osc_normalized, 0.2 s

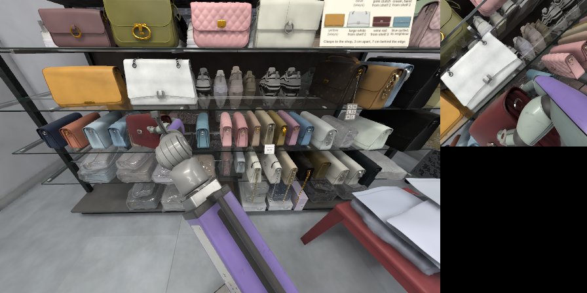R 536 370 877, 55 82 -16, 82 -57 -3, 52, tips 14 10 123, 21 79 123, 4 76 123, -13 76 119, -29 80 107. Base. Head -2 33. Camera 44 169 1102, 84 -3 -55, -3 -100 0

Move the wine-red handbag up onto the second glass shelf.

[0.042, -0.072, 0.120, 0.049, -0.057, 0.188, 0.19, 0.000, 0.000, 0.000, 0.000, 0.000, 0.000, 0.000, 0.000, 0.000, 0.000, 0.000, 0.000, 0.000, 0.000, 0.000, 0.000, 0.000, 0.000, 0.000, 0.000]
